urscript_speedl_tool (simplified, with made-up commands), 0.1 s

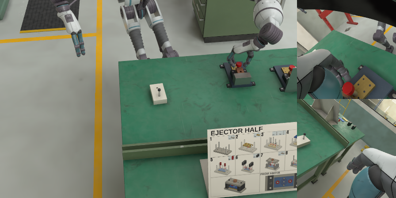R -377 1062 1405, 0 100 0, 39 0 -92, 119, tips 21 -14 152, 30 130 154, 6 130 155. L 459 1241 1444, 2 100 1, 98 -1 -19, 38, tips 22 -29 153, 33 -88 155, 8 -87 154. Base. Camera 1326, -2 72 69, 100 2 0

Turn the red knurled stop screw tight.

right: speedl(in_tool([0.000, 0.000, 0.000, 0.00, 0.00, 0.00]), a=5)
right: rq_move(0)
right: set_thumb([0.000, 0.000, 0.000])
right: set_index([0.000, 0.000, 0.000])
right: set_middle([0.000, 0.000, 0.000])
left: speedl(in_tool([0.001, 0.011, 0.004, -0.01, -0.05, -2.03]), a=5)
left: rq_move(174)
left: set_thumb([0.000, 0.000, 0.000])
left: set_index([0.000, 0.000, 0.000])
left: set_middle([0.000, 0.000, 0.000])
set_base([0.000, 0.000, 0.00])
